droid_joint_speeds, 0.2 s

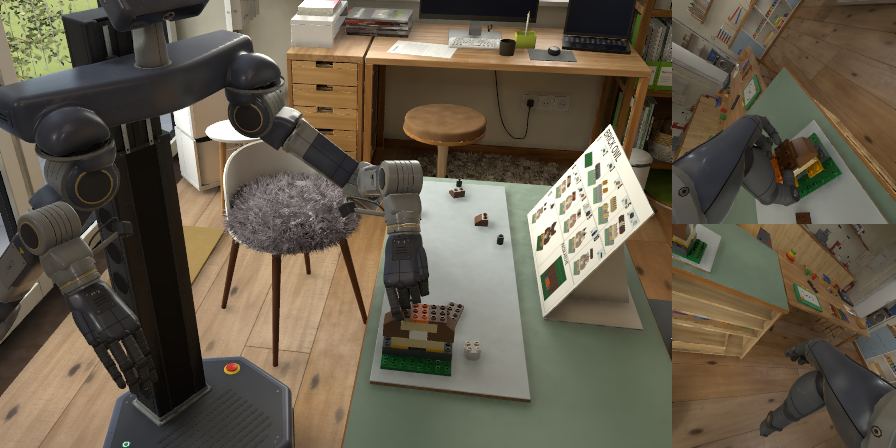R joints 99 47 -62 135 60 -100 11, 335 -329 894, 0 0 -100, 100 1 0, 96, tips 15 -12 123, 21 106 124, 4 106 125, -13 107 122, -28 104 102. L joints 27 58 -52 85 55 -80 -26, 575 86 867, 16 10 -98, -51 86 1, 27, tips 16 -18 107, 16 -75 108, 6 -45 63, -10 -43 55, -22 -42 51. Torso joints 472. Base. Camera 1083 -692 1601, -56 65 -51, 76 65 0

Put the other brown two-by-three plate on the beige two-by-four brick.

[0.00, 0.00, 0.00, 0.00, 0.00, 0.00, 0.00, 0.00, 0.000, 0.000, 0.000, 0.000, 0.000, 0.000, 0.000, 0.000, 0.000, 0.000, 0.000, 0.000, 0.000, 0.000, 0.000, 0.00, -0.01, 0.00, -0.02, 0.00, 0.01, -0.02, 0.88, 0.000, 0.000, 0.000, 0.000, 0.000, 0.000, 0.000, 0.000, 0.000, 0.000, 0.000, 0.000, 0.000, 0.000, 0.000, 0.000, 0.000, 0.000, 0.00]
